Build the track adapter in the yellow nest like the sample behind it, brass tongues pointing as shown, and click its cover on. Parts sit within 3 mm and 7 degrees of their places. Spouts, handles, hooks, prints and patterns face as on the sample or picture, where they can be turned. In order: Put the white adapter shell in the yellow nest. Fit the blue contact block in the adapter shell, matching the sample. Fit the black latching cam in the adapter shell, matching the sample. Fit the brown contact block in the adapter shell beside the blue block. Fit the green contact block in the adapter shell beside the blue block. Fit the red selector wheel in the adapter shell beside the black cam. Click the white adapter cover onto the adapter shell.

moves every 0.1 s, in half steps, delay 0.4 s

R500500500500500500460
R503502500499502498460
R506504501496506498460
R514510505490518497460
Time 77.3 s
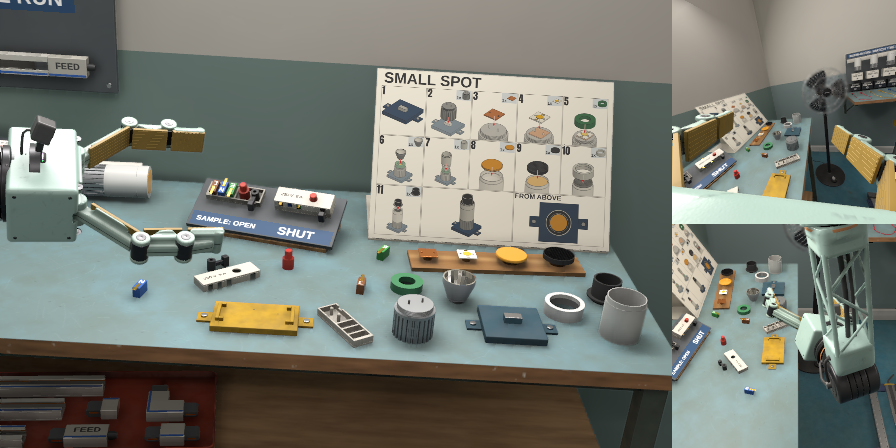C525 R467609508596508528524531408176e389484494

R523516507485534497460
R534524511482550504460
R543528512484562512460
R544530511491566525460
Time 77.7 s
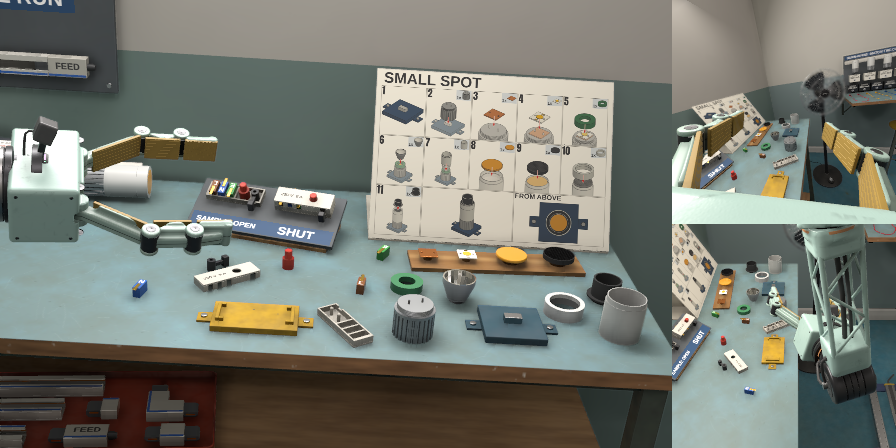C525 R468609508597507525522529407140e389485495

R544532514501564537460
R543528512510558548472
R544526514517550555500
R544526514524542560500
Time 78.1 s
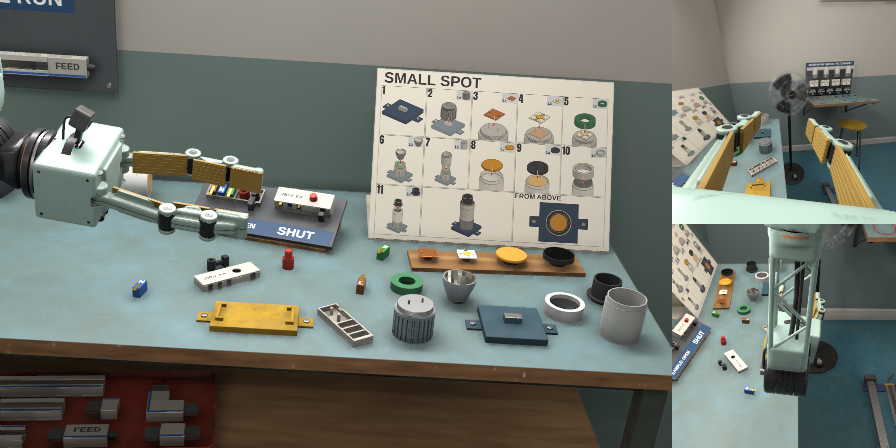C525 R476614510598512486484517403083e387488498

R543526512532534564500
R543528512538530564500
R544528511541524562500
R544532514544518560500
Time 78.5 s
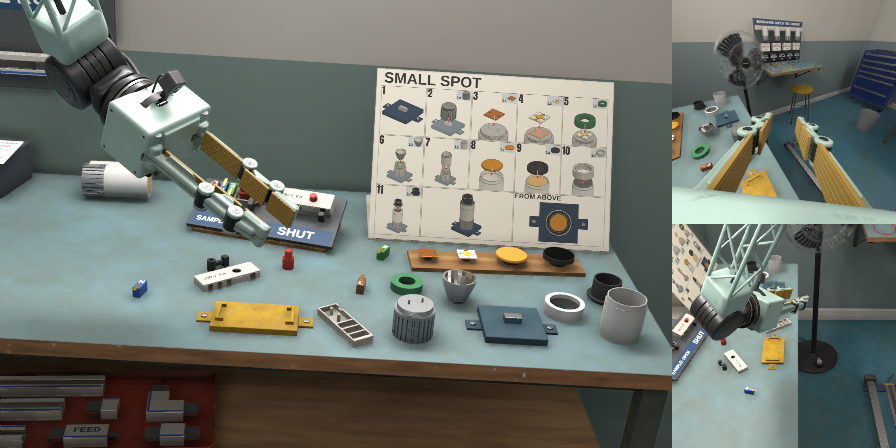C525 R485621513574544449440509421048e398487494

R543530512549514556500
R543532512552510551500
R543536512556510545500
R543542510555510538500
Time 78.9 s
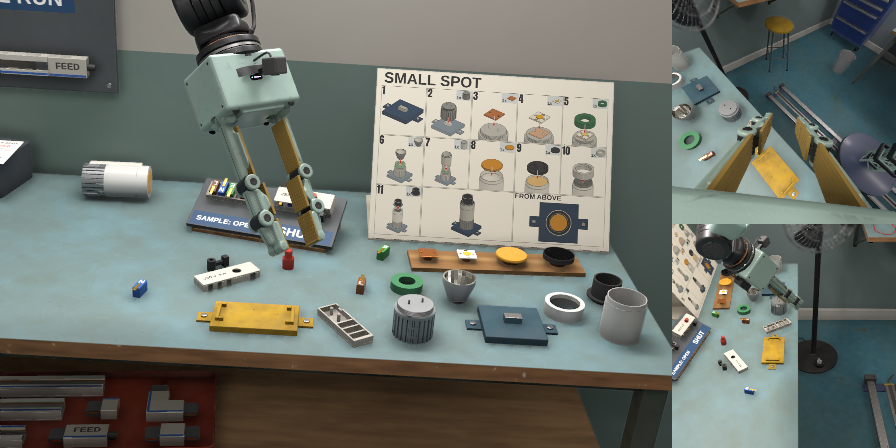C525 R493627517534581452423495437048e417482481

R543544510555510531500
R540546509554512527500
R539548510552512521500
R539552510548512516500
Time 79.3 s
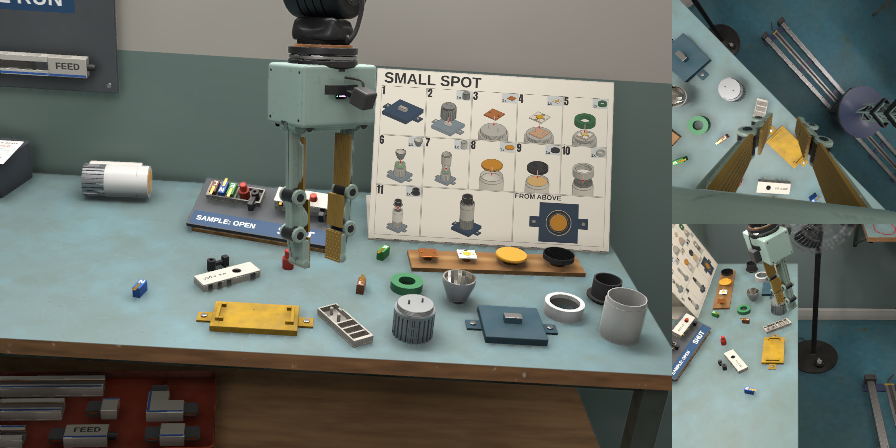C525 R502634521500598482420489440048e438480466

R526544505536510510500
R516526498521508504500
R502512496
R498508497503502500500
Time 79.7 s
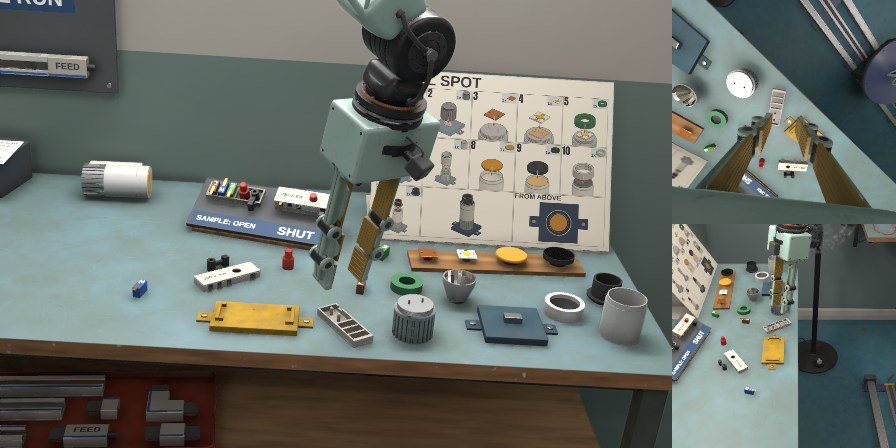C525 R511643524483597517418495443048e455484453

hold
hold
hold
hold
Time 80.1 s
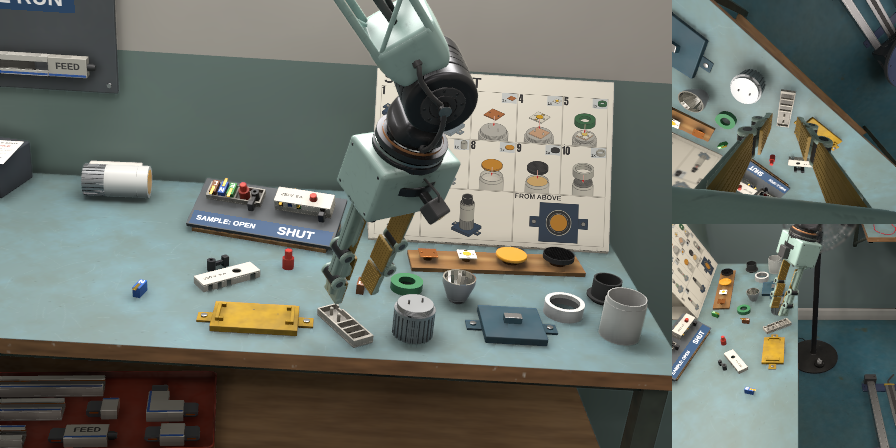C525 R515648525481593531415500447047e462488448

hold
R499502498
hold
R499500498
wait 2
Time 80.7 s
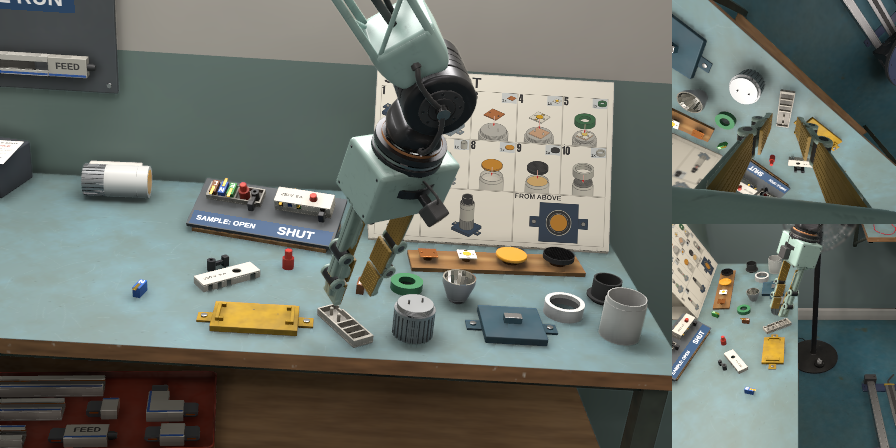C525 R514648525480593531415500447048e462488448

R498506504
R496514508
R493530511
R491542512
R495550509
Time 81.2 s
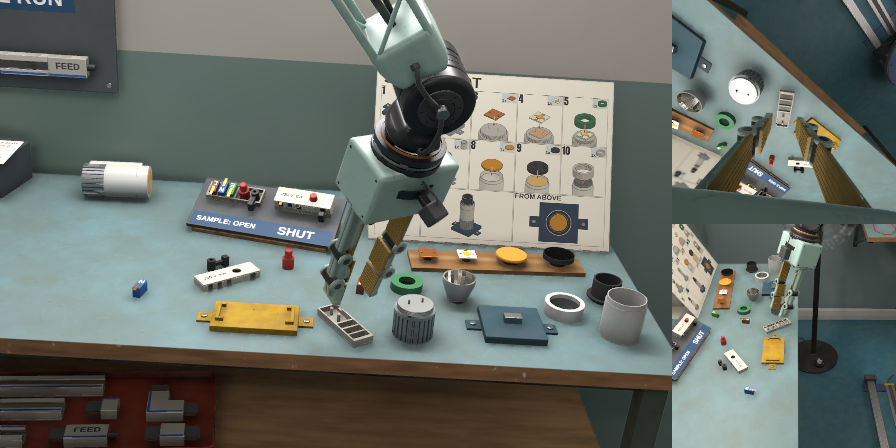C525 R514648524481593531415500447048e462487448

R498548504502502499500
R502534499
R500518497
R500506500
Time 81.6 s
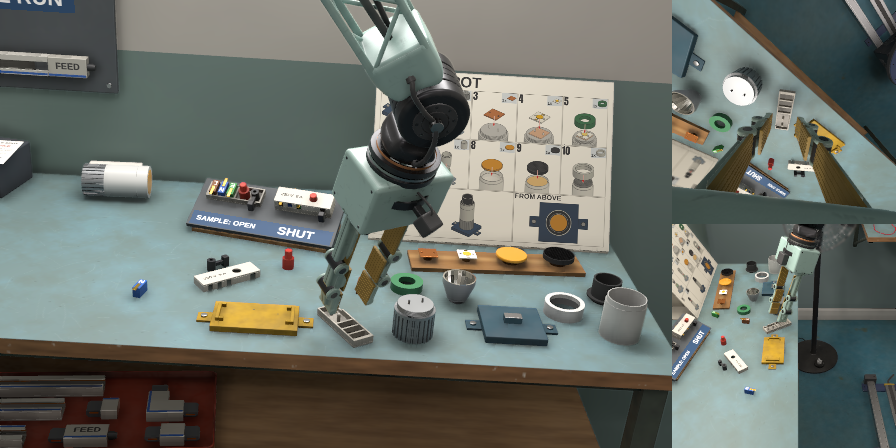C525 R513654526480593530415499447048e463491450

R500504500
hold
hold
hold
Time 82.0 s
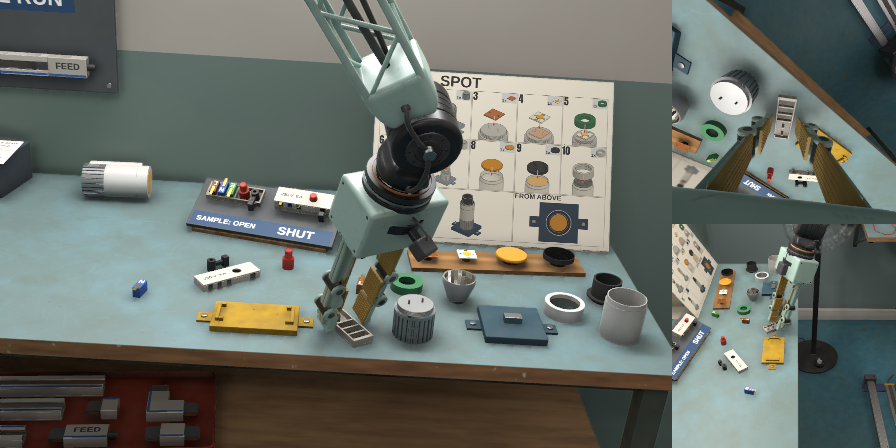C525 R513661527481593531415500447047e466495452

hold
hold
R501498502
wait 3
R500500500500500500481
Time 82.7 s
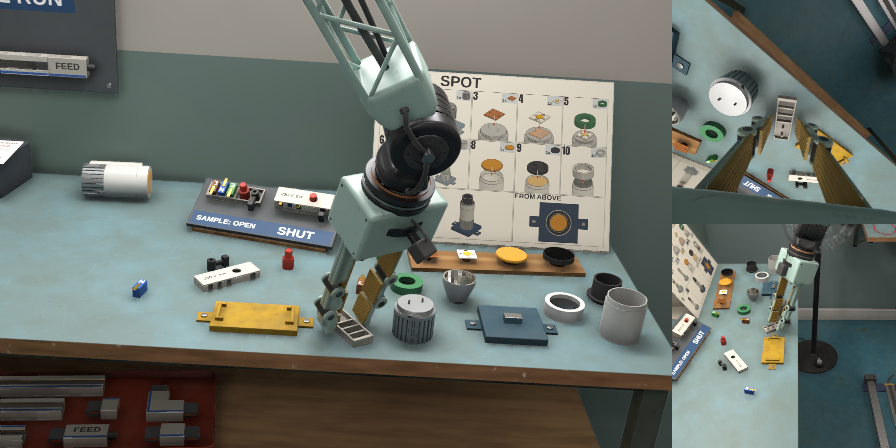C525 R513662527481593531415500448048e466495452

hold
hold
hold
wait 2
R500496500
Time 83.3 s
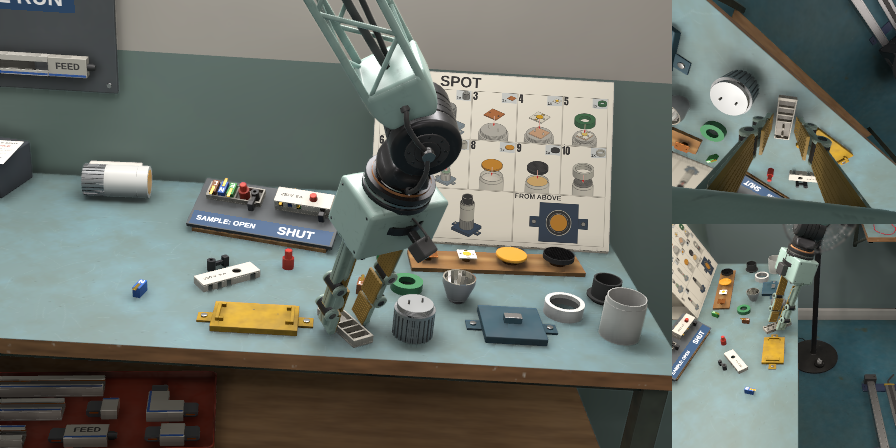C525 R513661527481593531415500448038e466495452

R500488500
R497470500498504501500
R492450499496512501500
R483444501490526500500
R477454503486540501500
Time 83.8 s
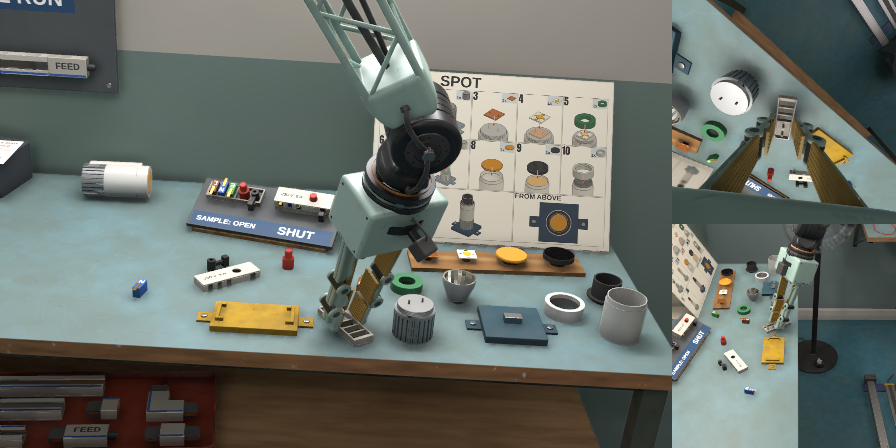C525 R513661527481593531415500448032e466495452

R471472505484548502500
R470486503483552501500
R468496502484554500500
R470500503489554499500
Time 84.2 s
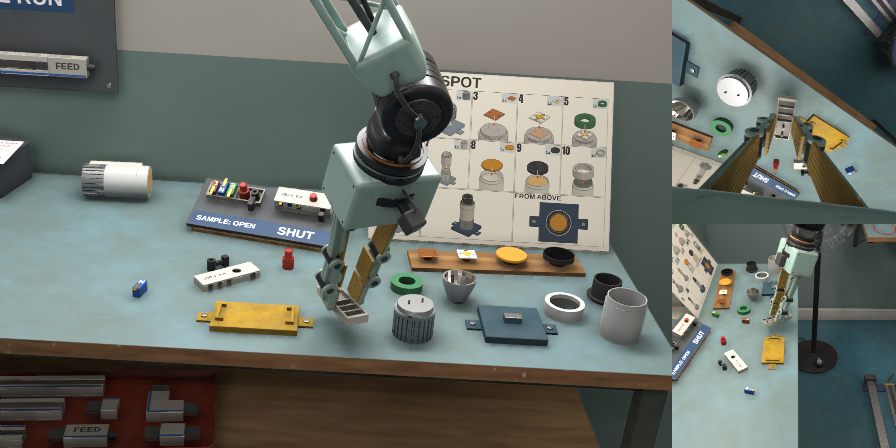C525 R511651527485594530408498460032e461488451

R471498502490552497500
R471498502490550497500
R472500504490548497500
R474500503492546496500
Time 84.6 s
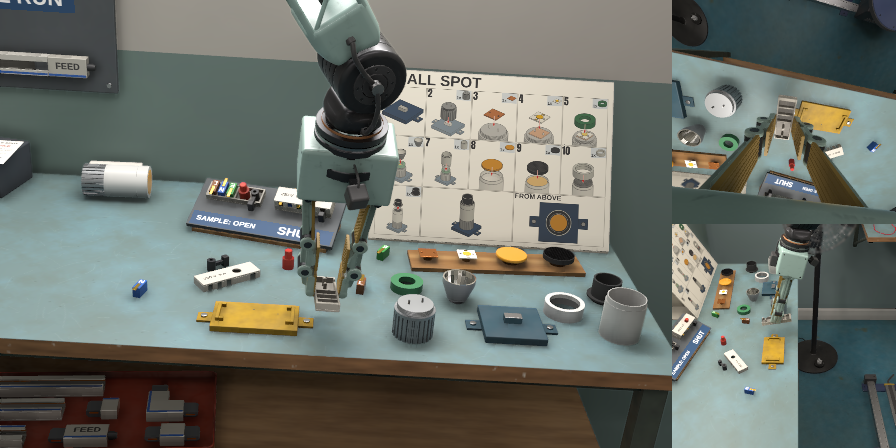C525 R504649527495597524400495498032e451480453

R477500503495544497500
R477500503496542495500
R477500503496542495500
R476500501498542494500
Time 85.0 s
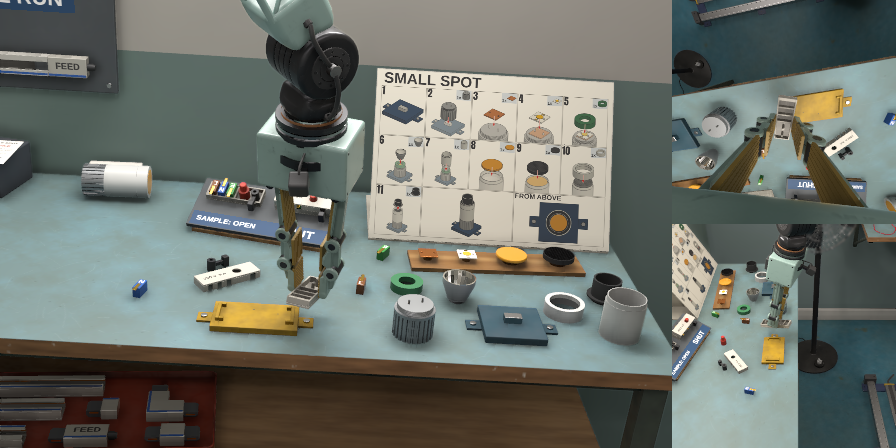C525 R498648528505598519406498534032e442476456

R478500502499540496500
R478498502501540494500
R478500502501540494500
R478500502501540492500
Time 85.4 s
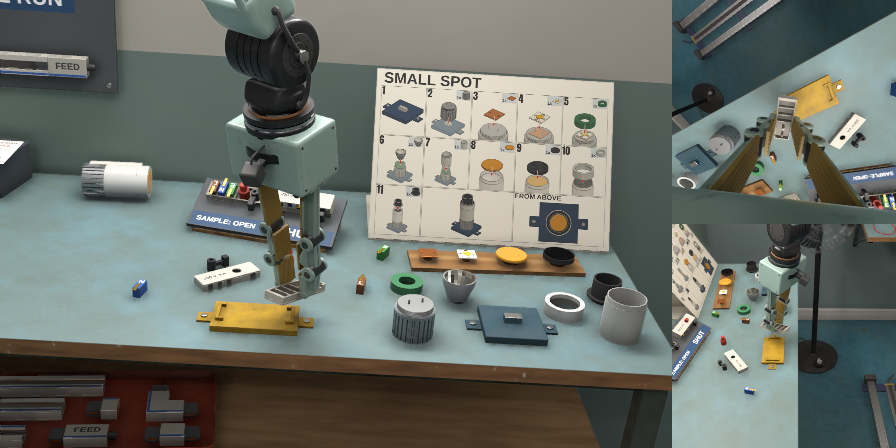C525 R493649528513598514421502562032e435474460

R478502502501538492500
R477502503502538493500
R478500502504540492500
R478500502504540492500
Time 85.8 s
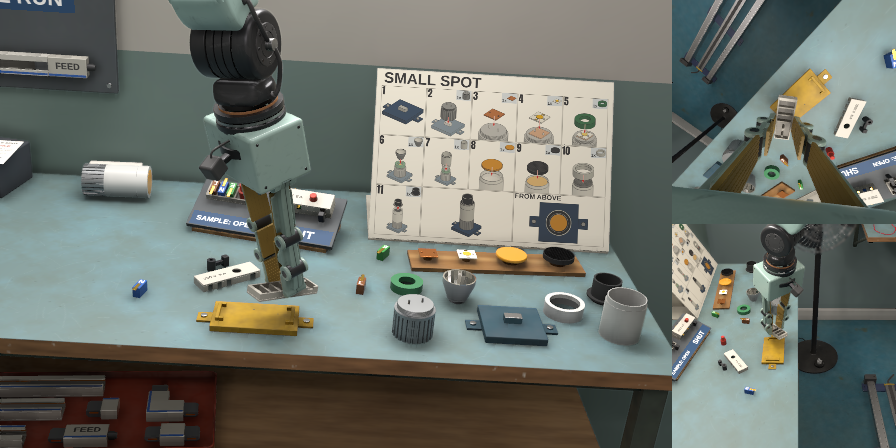C525 R489648529521597510443504582032e429472463

R478506502505540491500
R477514503505540491500
R478520502505536491500
R483526501504528492500
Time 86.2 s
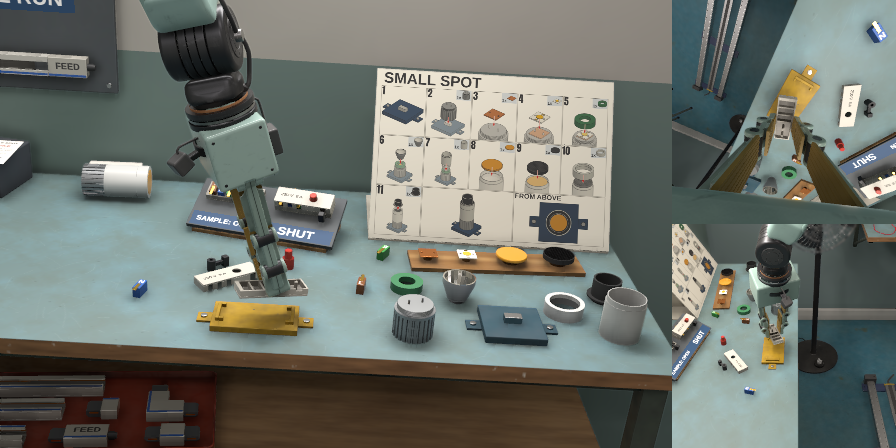C525 R484649529528596505468504595032e423472467

R490526500503518495500
R496522501
R500512500
hold
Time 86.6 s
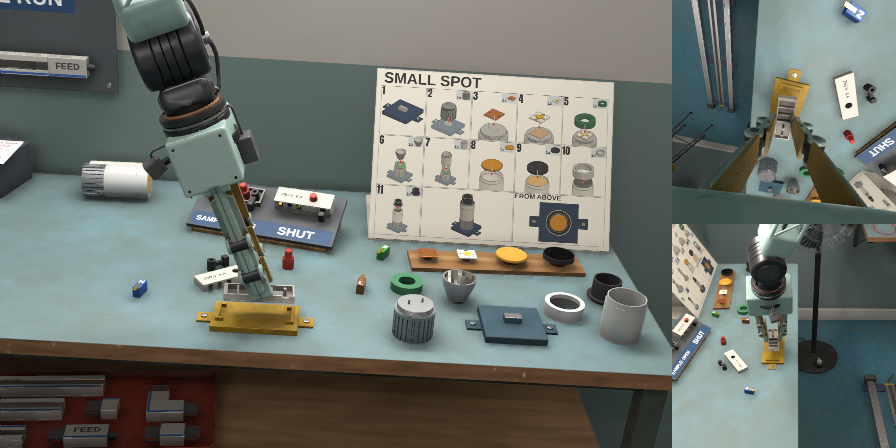C525 R480652529535594501495501600032e418473472

R500500500
hold
hold
R500504500
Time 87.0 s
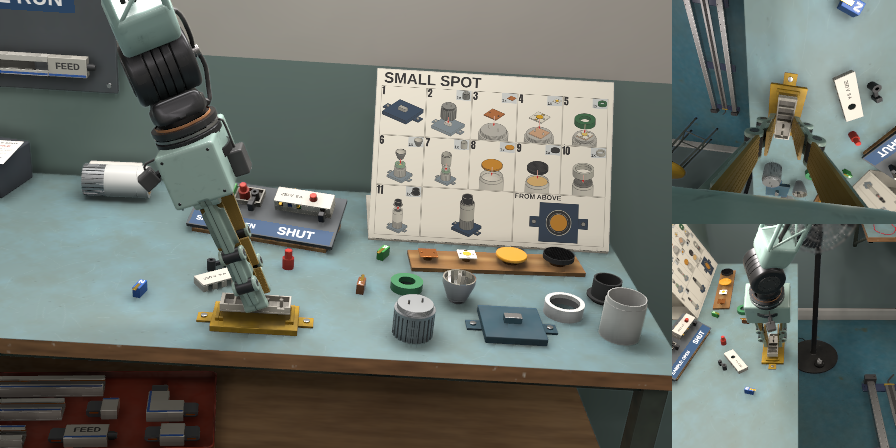C525 R479656530537593500500500600032e417477476

R500508500
R500512500502500499500
R500512500
R500512500
R500510500
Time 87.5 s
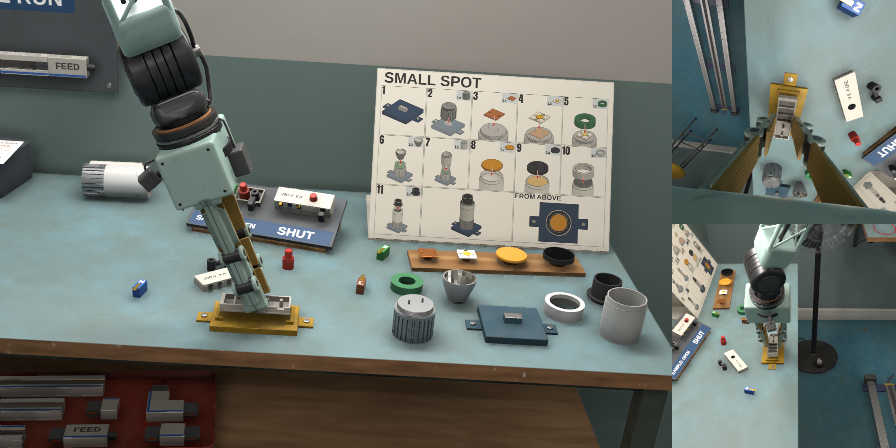C525 R479656530537593500500500600032e417477476

R500506500
hold
hold
R500502500500500500510
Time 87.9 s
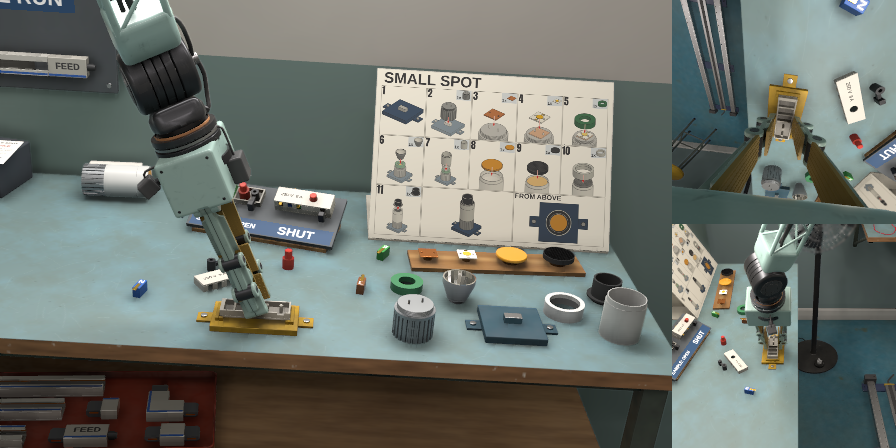C525 R479658530537593500500499600032e418478477

R500502500500500500507
hold
hold
hold
hold
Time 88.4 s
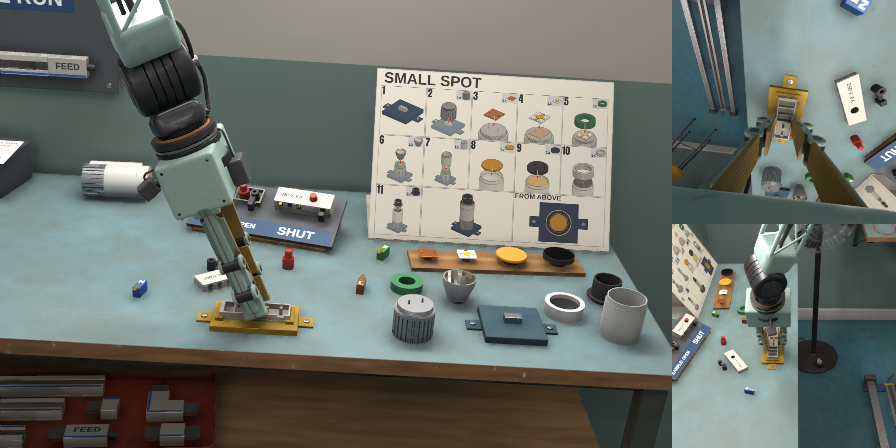C525 R479659530537593500500500600032e418479477

R500496500
R500488500
R491474502501502502500
R475458507501504502500
R450456517498508501500
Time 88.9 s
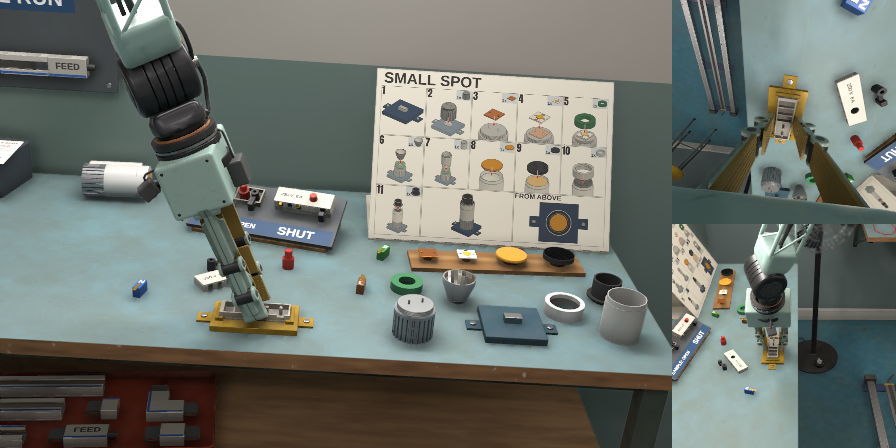C525 R479659530537593500500500600039e418479478

R423470528498512501500
R403488535500516503509
R389496536500518503500
R386502539498518504500
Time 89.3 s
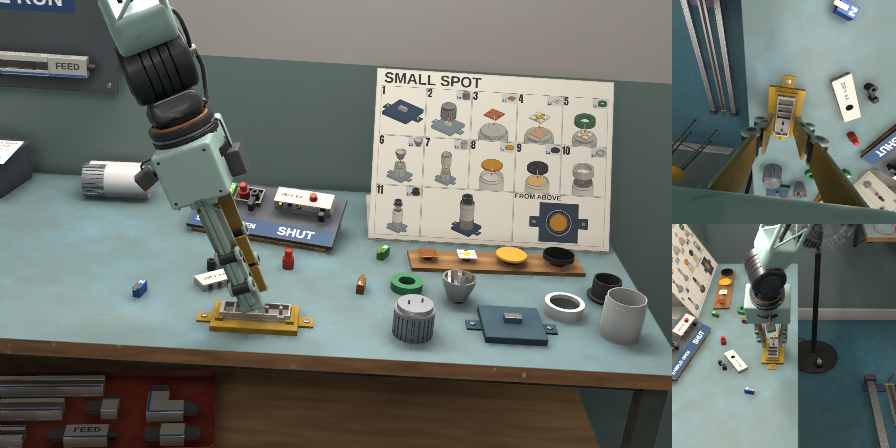C525 R477654530537593500501499600039e416475475

R388506539498518504500
R406514533500516503500
R430526521500512503500
R459536512501506504500
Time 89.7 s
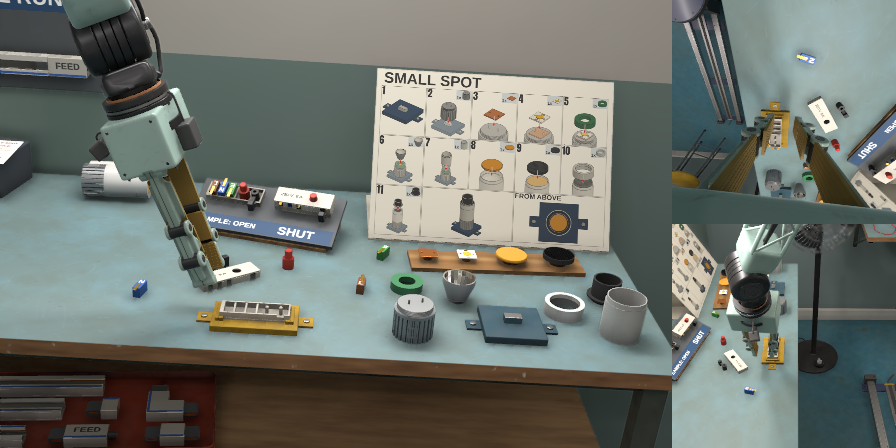C525 R458649536536593497512499599039e402472479

R482542506
R494536502
R500524500
R502510499
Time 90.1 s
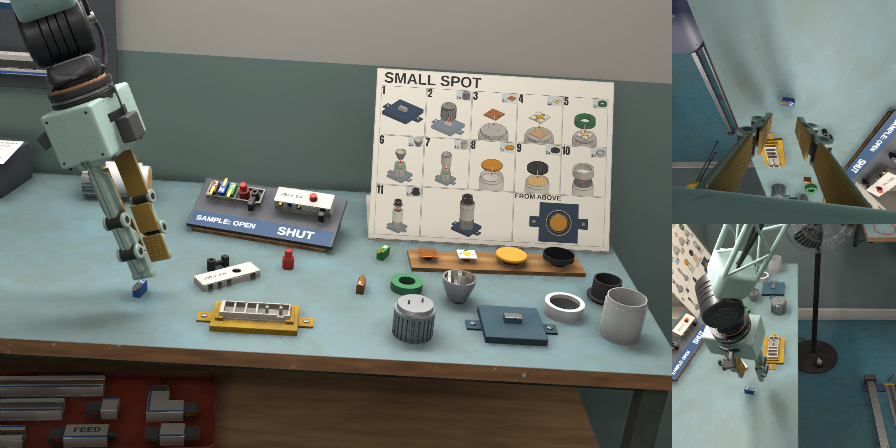C525 R438652543535593492523500597048e390475486

R500504500
hold
hold
hold
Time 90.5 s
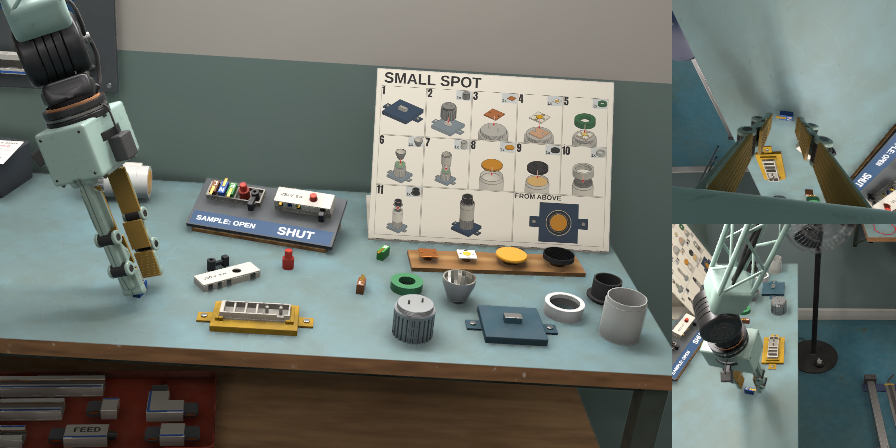C525 R435659544533594492524500597048e391480490

R500500500500500500482
hold
hold
hold
hold
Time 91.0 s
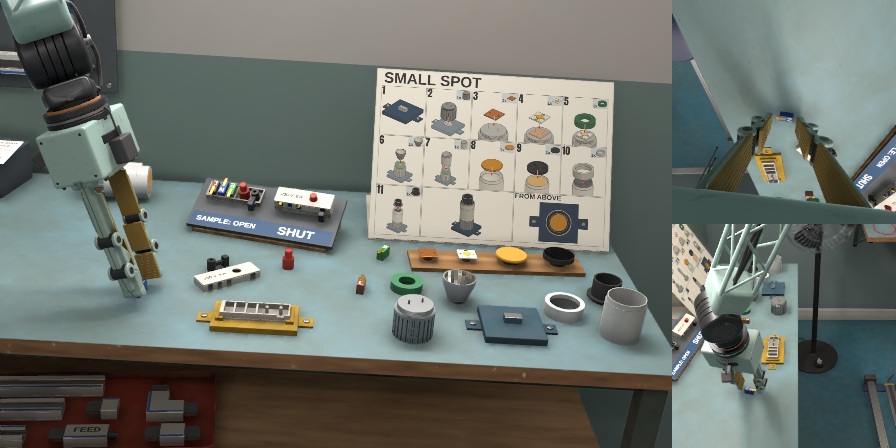C525 R435660544533594492524500597048e391480490

hold
R500496500500500500496
R500486500
R504470499497494502500
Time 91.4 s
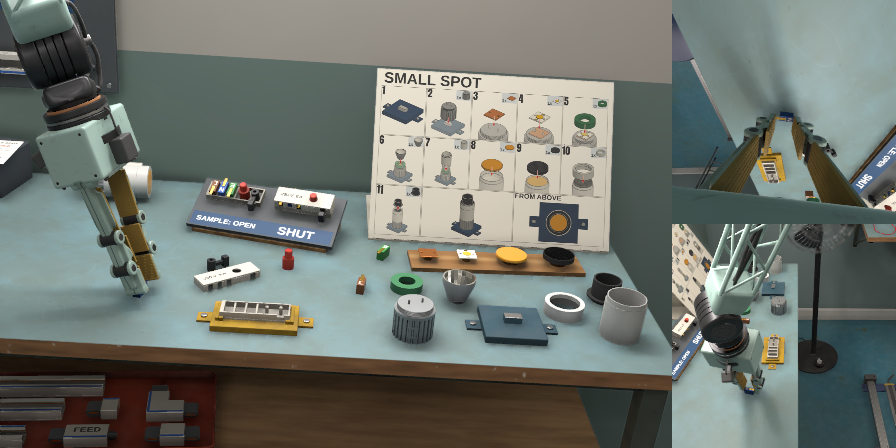C525 R435660544533594492524500597033e391480490

R508452497494484505500
R512448496490470510500
R516458495488458514500
R522474493487452515500
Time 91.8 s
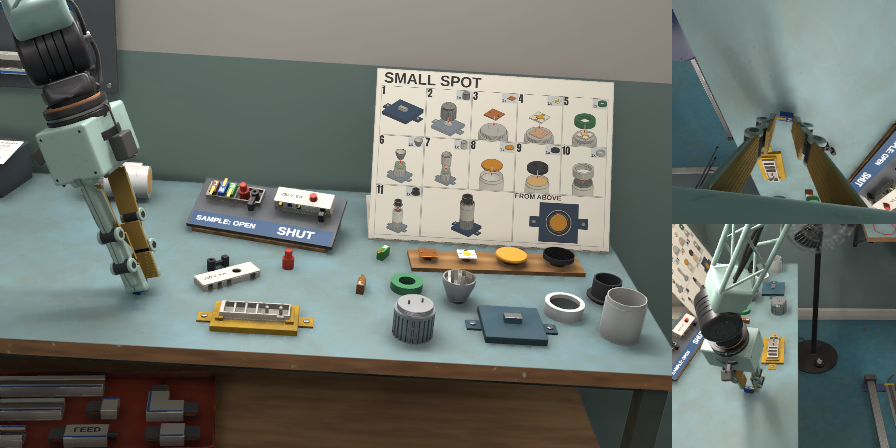C525 R435658544533594492524500597033e391479489

R524486492487450515500
R522494493488448514500
R522500493488446514500
R522500493490446513500
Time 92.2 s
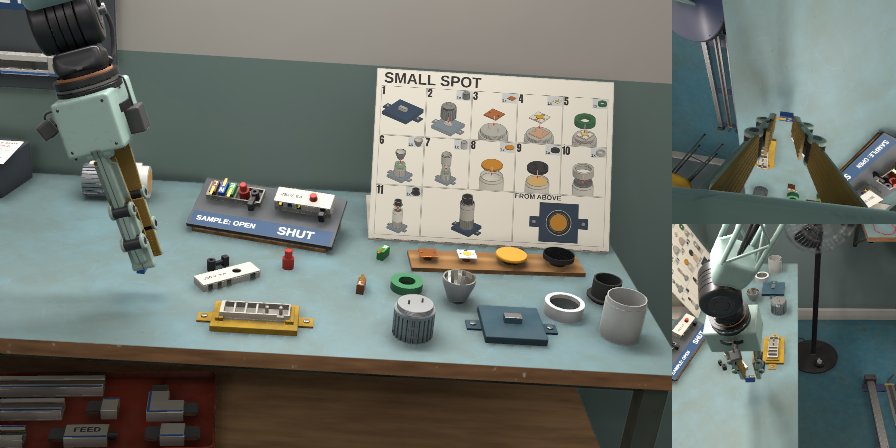C525 R438648543528596493499508600033e393473483

R524500492491446515500
R522500493492446516500
R523500490494446515500
R523500490494444515500
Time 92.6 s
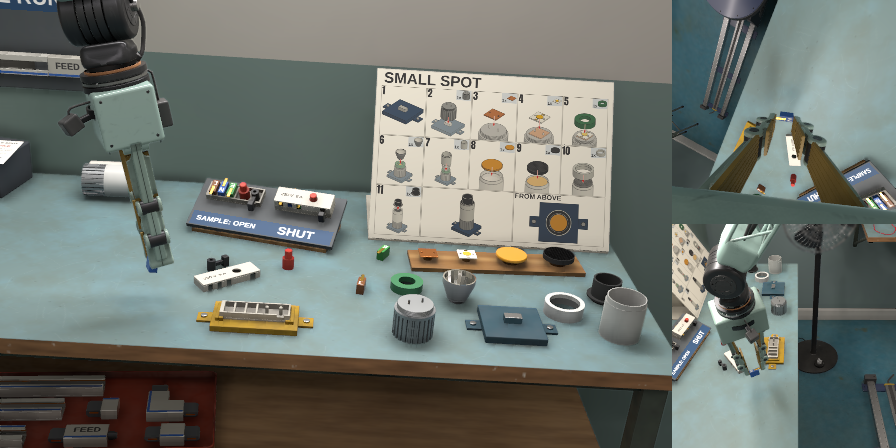C525 R443647541520598493460514591033e399471479

R524500492497444515500
R523500494497444515500
R522500493498442514500
R521500491501442514500
